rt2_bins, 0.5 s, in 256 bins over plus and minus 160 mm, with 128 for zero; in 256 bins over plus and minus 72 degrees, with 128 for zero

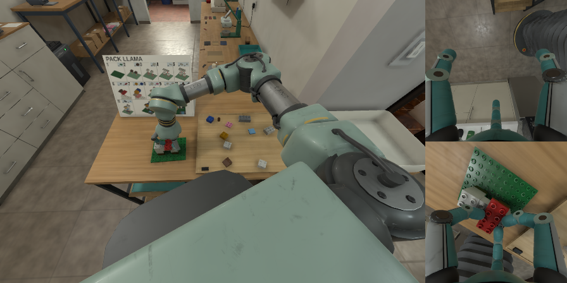R 471 -20 912, 6 14 -99, -35 -92 -15, 27, tips 0 -30 134, 13 12 128, -13 12 128. L 290 449 1166, 0 0 -100, 0 -100 0, 142, tips 0 82 147, 71 -41 147, -71 -41 147. Base. Head -27 56. Camera 87 -30 1437, 50 -25 -83, -45 -89 0

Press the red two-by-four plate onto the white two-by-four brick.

0 128 128 131 128 128 128 185 128 119 132 139 136 134 117 136 134 128 128 128 128 128 128 0 128 128 128 128 128 128 128 128 128 128 128 128 128 128
